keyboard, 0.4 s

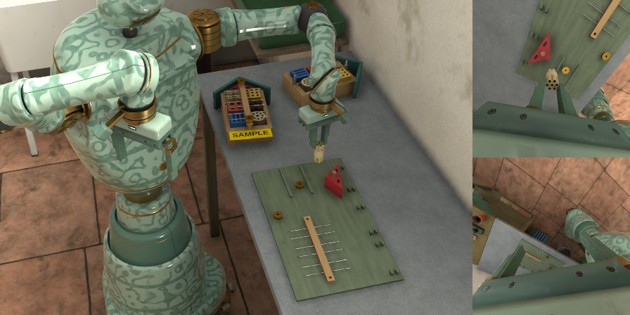R -189 806 885, 0 100 1, -87 -1 49, 110. L 205 1102 1288, 0 100 0, -90 0 -44, 24. Base. Camera 1262, -1 67 74, 100 2 0

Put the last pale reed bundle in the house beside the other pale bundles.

L> d16 r31 w78 e8 x4
